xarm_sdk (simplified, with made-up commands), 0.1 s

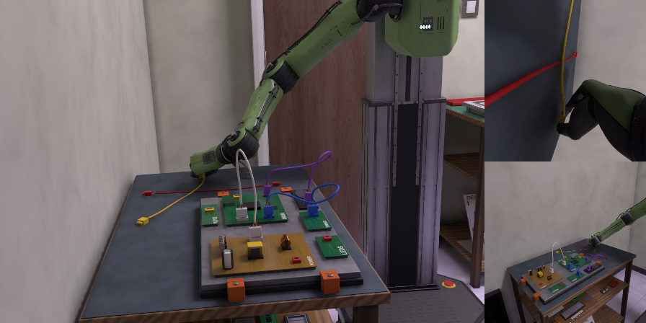R 111 -700 800, -82 -16 -54, 20 -98 0, 6, tips 15 31 124, 16 59 125, 7 45 62, -10 43 56. Base. Camera 1671 -613 1271, -96 3 -27, 4 100 -5
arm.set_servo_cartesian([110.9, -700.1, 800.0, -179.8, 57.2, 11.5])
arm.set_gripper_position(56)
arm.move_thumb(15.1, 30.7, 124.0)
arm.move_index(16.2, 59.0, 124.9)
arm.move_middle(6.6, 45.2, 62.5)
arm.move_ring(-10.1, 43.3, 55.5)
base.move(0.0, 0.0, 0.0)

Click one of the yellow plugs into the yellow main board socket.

arm.set_servo_cartesian([110.8, -699.2, 825.7, -179.8, 57.2, 11.5])
arm.set_gripper_position(0)
arm.move_thumb(17.1, 49.0, 118.2)
arm.move_index(19.0, 41.0, 117.9)
arm.move_middle(6.6, 45.2, 62.2)
arm.move_ring(-10.1, 43.5, 55.5)
